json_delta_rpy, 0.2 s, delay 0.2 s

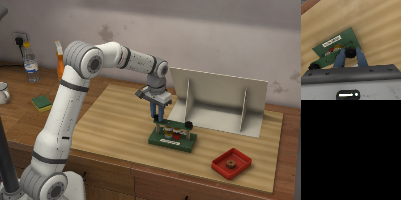R 488 337 125, 0 0 -100, -59 81 0, 28. Base. Camera 230 -961 1077, 15 82 -55, 98 -19 -2

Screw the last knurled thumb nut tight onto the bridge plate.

{"arm": {"position": {"x": 0.7, "y": 0.7, "z": -0.1}, "rotation": {"roll": -0.1, "pitch": 0.0, "yaw": -24.1}, "grip": 0.21}}
